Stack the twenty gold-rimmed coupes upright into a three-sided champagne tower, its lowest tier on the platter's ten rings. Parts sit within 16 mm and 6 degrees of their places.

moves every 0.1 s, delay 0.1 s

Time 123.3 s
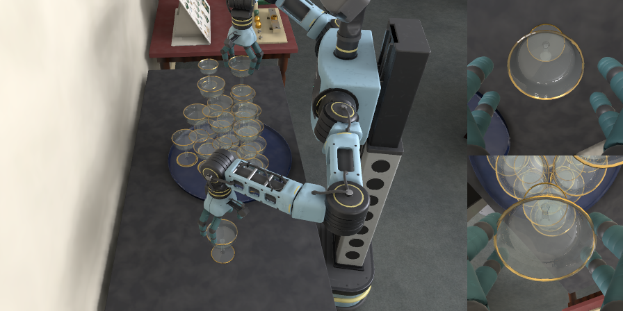C544 R502681543500600501414499550070t519457631i519544631m481543632r481456632e529646612 L488735426501600500435501424091t519554631i519447631m481446632r481554631e557679394

hold
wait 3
R502500502 L501499503
R502500503
hold
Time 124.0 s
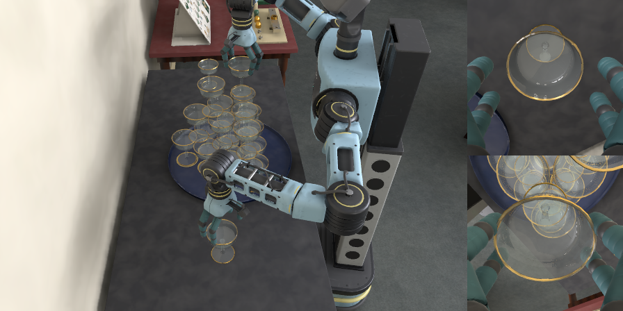C544 R502681542500600500414499550070t519457631i519544631m481543632r481456632e529646612 L488735426501600500435501424091t519554631i519447631m481446632r481554631e557679394

L501499502
hold
hold
R498501499 L500502501500501501500
R494504497500500499500 L500507500
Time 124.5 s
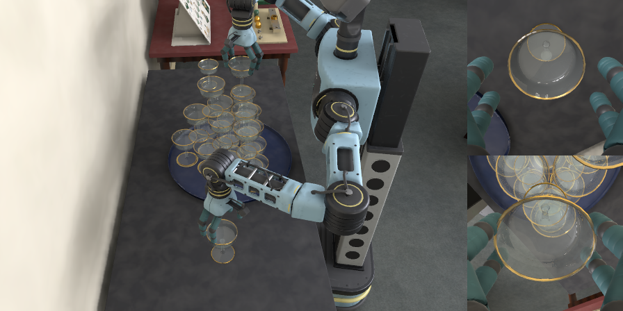C544 R502682543500600500414499550070t519457631i519544631m481543632r481456632e529646612 L488735426501600500435501424091t519554631i519447631m481446632r481554631e557679394

R491509495 L500513500
R489513494e494503493 L500517500
R491515495 L500518500
R493516497 L501517501
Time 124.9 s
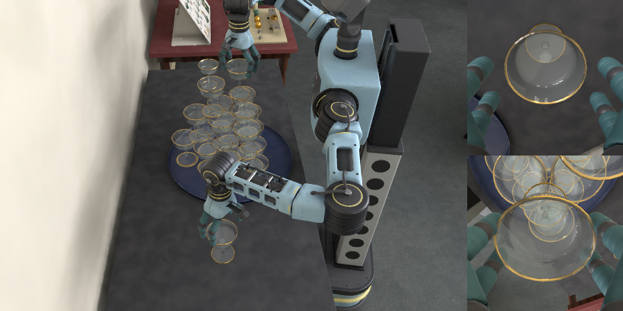C544 R500684541501600500414500550070t519457631i519544631m481543632r481456632e527647610 L488738426500600500434500425091t519554631i519447631m481446632r481554631e557679394

R497514498 L502514501
R499512500 L502512501
R501509501 L501509500
R501507501 L501507500
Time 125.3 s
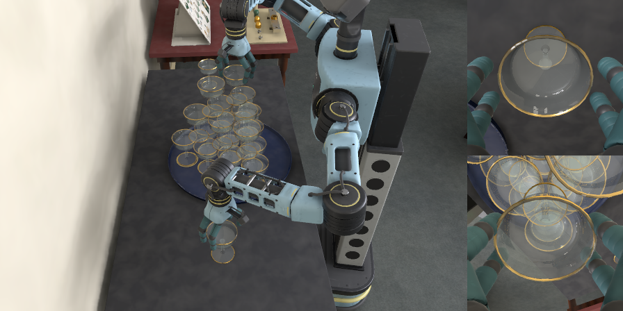C544 R498689540501600500414500550070t519457631i519544631m481543632r481456632e526649610 L488743426500600500434500425091t519554631i519447631m481446632r481554631e556679394

hold
hold
hold
hold
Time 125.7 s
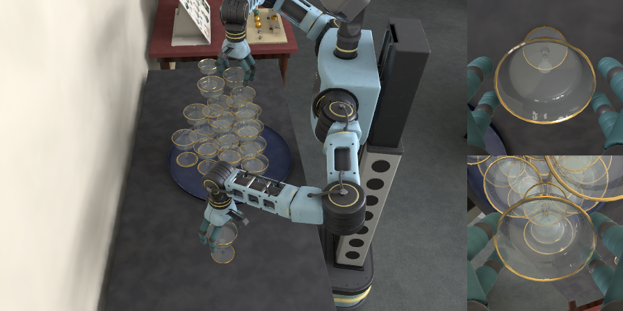C544 R498690540500600500414500550070t519457631i519544631m481543632r481456632e526649610 L488745426500600500434500425091t519554631i519447631m481446632r481554631e556679394

Rt500504500i500493500m500493500r500508500 Lt499488500i500511500m500510500r500489500
Rt500500501i500500501m500501500r500501500
Rt500498500i500502500m500502500r500498500 Li500510500m500510500r500489500
Rt500496500i500504500m500504500r500496500 Lt500499500i500504500m500503500r500497500
Rt500490500i500508500m500509500r500491500 Lt500495500i500510500m500508500r500492500
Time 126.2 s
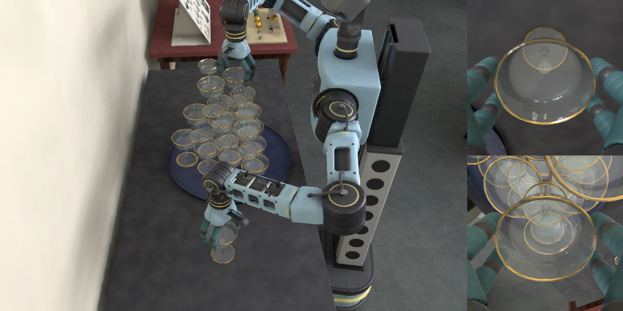C544 R498690540501600500414500550073t519456632i519546632m481545632r481454631e526649610 L488745426500600500434500425073t518544631i519454631m481455632r481545632e556679394

Rt500491500r500491500 Lt500490500i500517500m500515500r500486500
Rr500495500 Li500517499r500484499
hold
R501497501i500501499m500501499 L501496501
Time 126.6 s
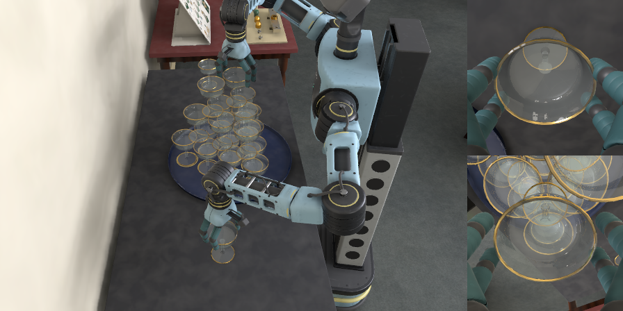C544 R498690540501600500414500550090t519447632i519553632m481553632r481446632e526649610 L488745426500600500434500425070t518543631i519457631m481457632r481543631e556679394

R501491501 L501492501
R501481502 L501484501
R501470505t499500500 L501475502
R497466517 L502465506
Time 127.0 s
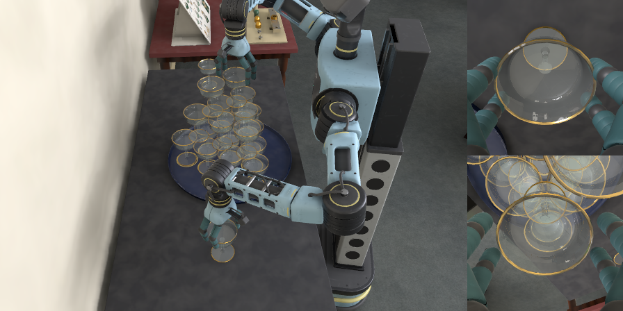C544 R498688540501600500414500550090t519447631i519553631m481553631r481446632e526649610 L488744426500600500434500425070t518543631i519457631m481457632r481543631e556679394

R492469535e516488515 L503456515
R487478553e523491527 L505451525499502501500
R484489565e525499534 L506449534499503500500
R483500570e524509536 L507450541499504500500
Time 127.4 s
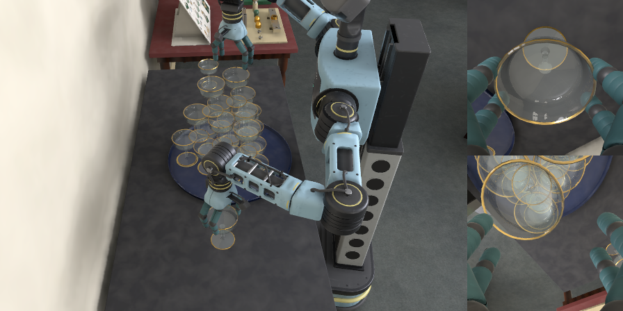C544 R495679551500600500414500550091t518447631i519554631m481553631r481446632e530646613 L488730431499600500434500425070t518543631i519457631m481457632r481543631e556678394

R482510571e522517536 L508451545500504500500
R482520570e521521534 L508453547500504500500
R482527568 L509454548500505500500
R483534566 L509455549500505500500
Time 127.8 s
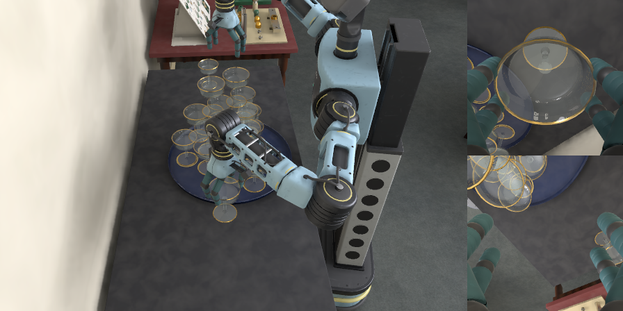C544 R489681572501600499414501550091t518447631i519554631m481553631r481446632e537649624 L490715444499600499431499428070t518543631i519457631m481457632r481543631e549676395

R484539564 L509455550500505499500
R485542562 L508456550501505499500e459476519
R485544560 L508456551501505499500e459471523
R485545559500500501500 L509456551500505500500
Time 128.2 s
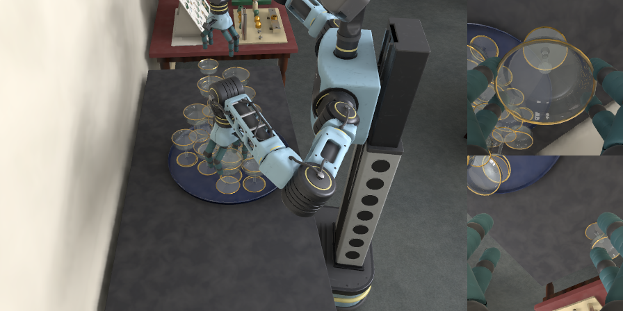C544 R483693591501600499414501550091t518447631i519554631m481553631r481446632e543657633 L492702459499600499427499432070t518543631i519457631m481457632r481543631e537670399

R485545559 L509457552500505500500
R485545559 L510460554500505500500
R485545560501500501500 L510464556501505500500
R485545560e506515506 L512470558501505500500
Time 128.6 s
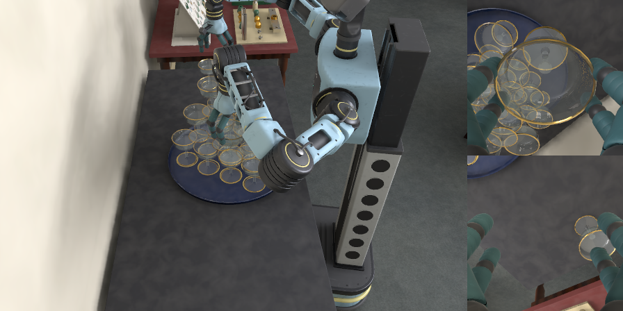C544 R478707609501600499414501550091t518447631i519554631m481553631r481446632e548664638 L495689475499600499423499436070t518543631i519457631m481457632r481543631e525661408

R485544560e501514503 L513477560501504500500
R484544559e498515501 L514484562501504500500e472472547
R484543559 L514490563501504500500e474476549
R485542557 L513495560501505500500e478478548
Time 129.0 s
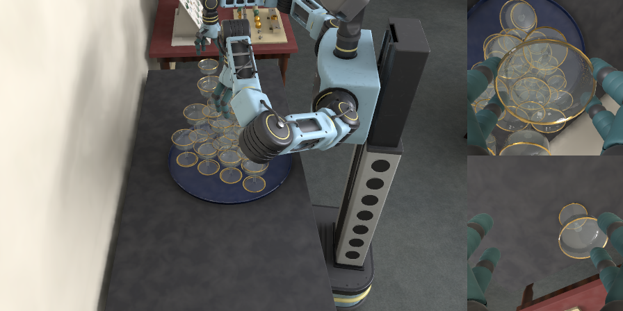C544 R473720627501600499414501550091t518447631i519554631m481553631r481446632e549669639 L498682493499600499421499439070t518543631i519457631m481457632r481543631e515652421

R487538552 L512498553501505500500
R489532543 L510500543
R491524532 L508500532501503500500
R494516521 L506500521
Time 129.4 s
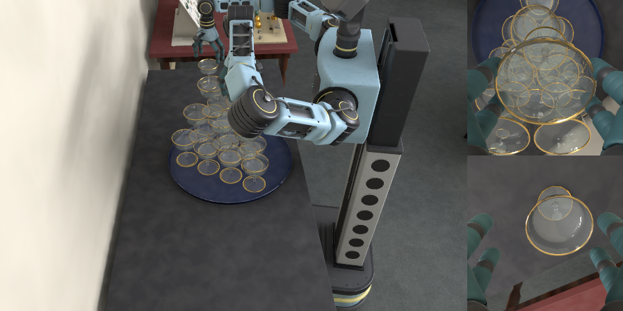C544 R469732643501600499414501550091t518447631i519554631m481553631r481446632e546673638 L501681509499600499418499443070t518543631i519457631m481457632r481543631e509646435

hold
R499503504 L502500504
hold
hold
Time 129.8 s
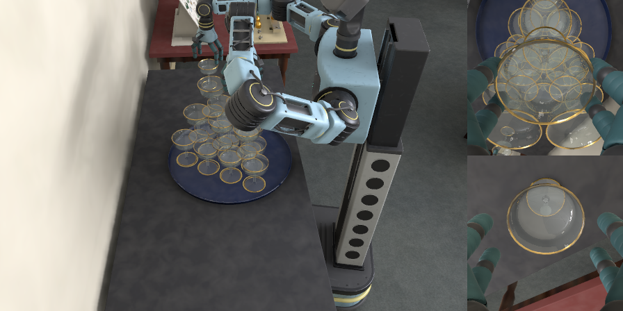C544 R468735647500600500414500550091t518447631i519554631m481553631r481446632e544675637 L502682513499600500417499444070t518543631i519457631m481457632r481543631e507645439

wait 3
L501499498
R500498497 L501499497
hold
L501500497
hold
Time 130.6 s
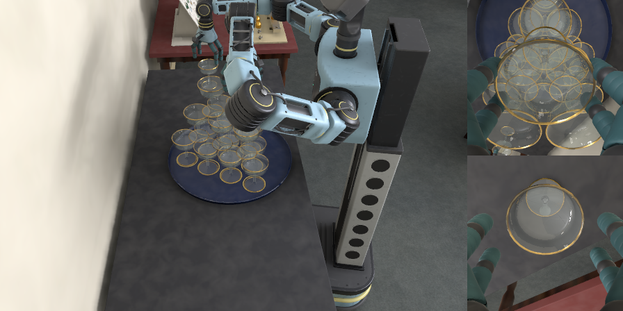C544 R467735647500600500414500550091t518447631i519554631m481553631r481446632e543675637 L502682513499600500417499444070t518543631i519457631m481457632r481543631e507645439

hold
hold
R502503499 L499501502
R502507499 L497503505
R502513500 L494508509500500499500
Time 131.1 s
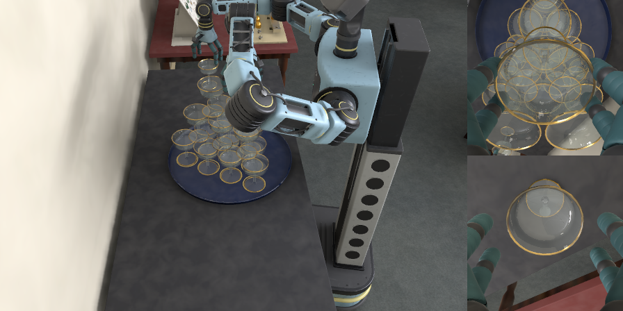C544 R467735647500600500414500550091t518447631i519554631m481553631r481446632e543675637 L502682513499600500417499444070t518543631i519457631m481457632r481543631e507645439

R502517500 L493512511
R502518500 L494515510
R502517499 L496515507
R501514499 L498514503
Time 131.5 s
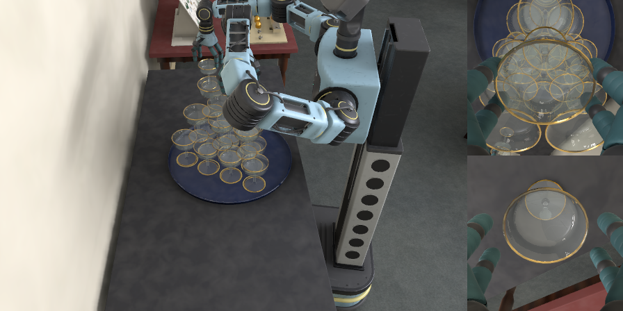C544 R468740647500600500414500550091t518447631i519554631m481553631r481446632e543677637 L500685516501600500417500444070t518543631i519457631m481457632r481543631e505646442

R501512498 L500512500e499503500
R501509498 L500510499
R501506499 L501506499
R501503499 L501503499
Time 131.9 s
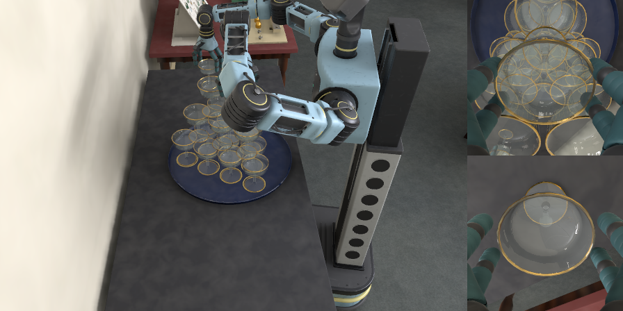C544 R468744647500600500414500550091t518447631i519554631m481553631r481446632e543679636 L499689517500600500417500444070t518543631i519457631m481457632r481543631e505648442

hold
hold
hold
Rt500505499i500493500m500494500r500504499 L501501499t500493500i500511500m500510500r500489500
Rt500511499i500488500m500488500r500510499 Lt500498500i500504500m500503500r500496500
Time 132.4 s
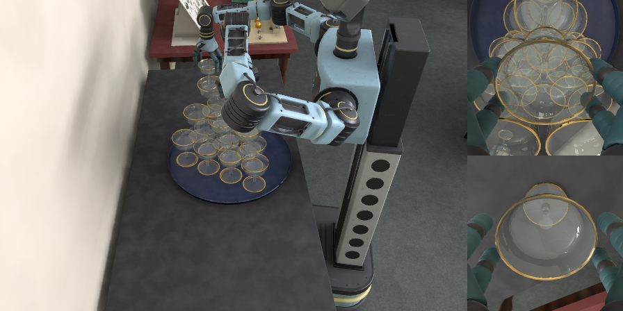C544 R468745647500600500414500550091t518447631i519554631m481553631r481446632e543679636 L499690517500600500417500444070t518543631i519457631m481457632r481543631e505648442

Rt500511499r500510499 Lt500501500i500499500m500499500r500501500
Rt500505500i500494500m500495500r500505500 Lt500503500i500497500m500497500r500503500
Ri500499500r500501500 Lt500505500i500495500m500495500r500505500
Rt500506500i500492500m500492500r500507500 Lt500510500i500491500m500490500r500509500
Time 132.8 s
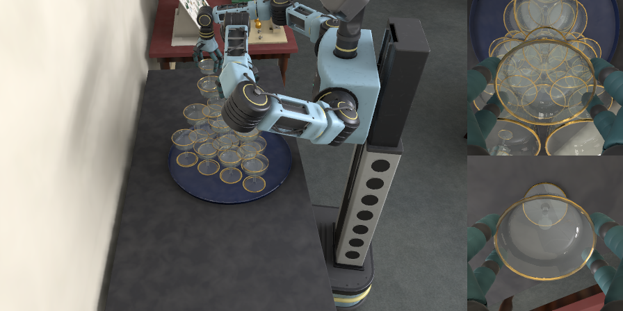C544 R468745647500600500414500550073t518456631i519545631m481544631r481455631e543679636 L499690517500600500417500444074t519545631i519455631m481455632r481545631e505648442

Rt500511500i500485500m500485500r500514500 Lt500508500m500493500
Rt500513500i500480499m500481499r500519500 Lt500504500i500495500r500505500
R501498499 L501499499
R501493499i500482499r500516500 L501496499
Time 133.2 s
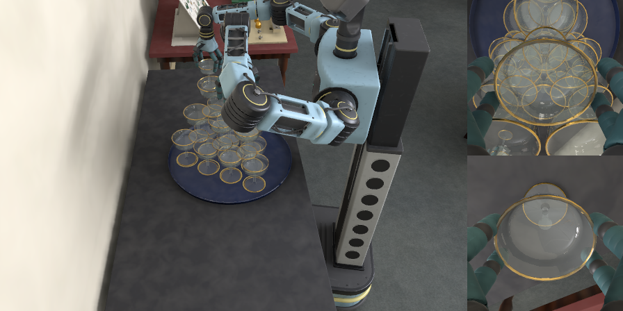C544 R468745647500600500414500550070t518457631i519544631m481543631r481456631e543679636 L499691517500600500417500444090t519554631i519447631m481448632r481553631e504648442

R501486499i500483499m500483499r500515499 L501491499
R501473497t500510499m500484499 L501484498
R502462493 L501477497
R504451482e507482503 L500471490
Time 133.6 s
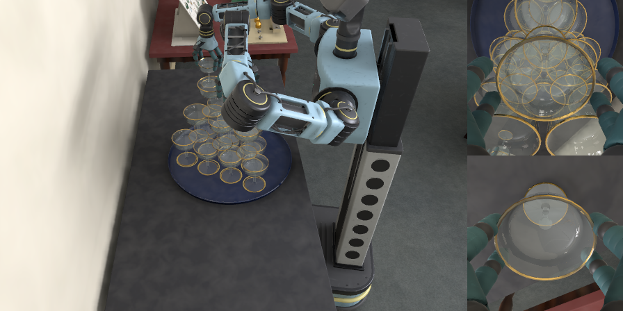C544 R468743647500600500414500550070t518458631i519544631m481543631r481456631e543678637 L499689517500600500417500444091t519553631i519447631m481448632r481553631e505647442

R507445471t500510500e507478503 L499469481
R509442460i500484499m500485499r500514499 L496473467e511496477
R510443452t500509500i500485499m500486499r500513499 L495479456
R510444447 L493487447
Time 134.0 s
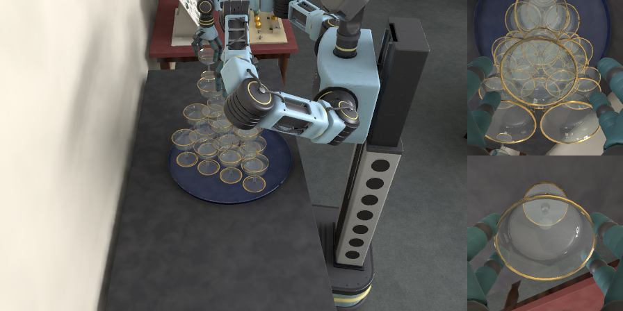C544 R469727640499600500414500550070t519457631i519544631m481543631r481456631e546672638 L498680513500600500417500444091t519553631i519446631m481448632r481553631e507645440

R511447445 L493495444
R511448444 L493504443
R511449443 L493511444e521520457
R511448443 L493519446
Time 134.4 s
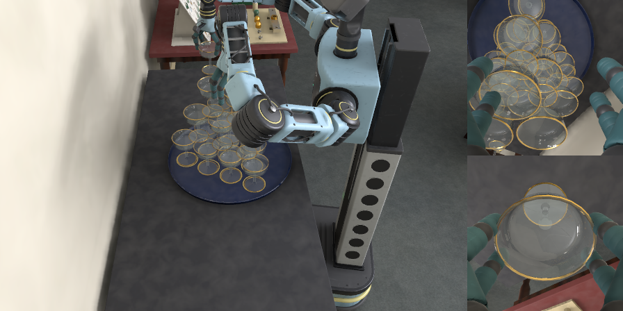C544 R472711624499600500414499550070t519457631i519544631m481543631r481456631e547666638 L496677497500600501417500444091t519553631i519446631m481448632r481553631e512649427

R511448442 L494526448
R511448443 L494531452
R510448443 L495536455
R510449443e485470477 L495539458
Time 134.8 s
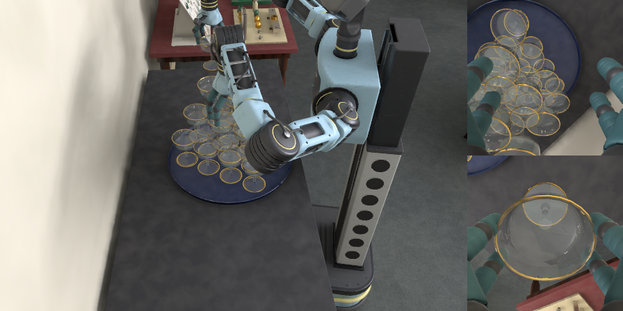C544 R474697609500600500414499550070t519457631i519544631m481543631r481456631e544660634 L494683483500600501417501444091t519553631i519446631m481448632r481553631e519656414

R511448443e486464473 L495541460
R511449443e490458470 L496542462
R511448444e492456466 L496543463
R511450444e494457462 L496542464
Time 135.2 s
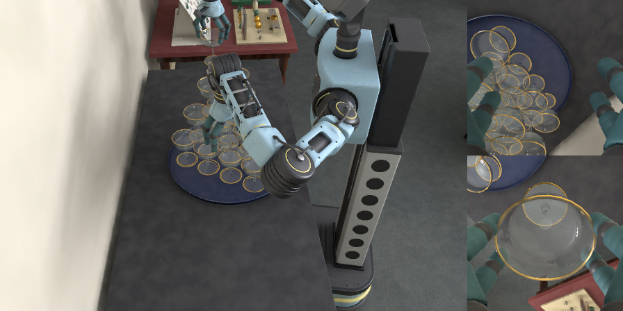C544 R477680590500600500414500550070t519457631i519544631m481543631r481456631e539651627 L491696469500600500417501444091t519553631i519446631m481448632r481553631e527665405

R512451443e496458459 L496540466
R513454441e497461456 L497535470500500501500
R514458439e496467455 L498530475
R516466436e494474455 L499522481
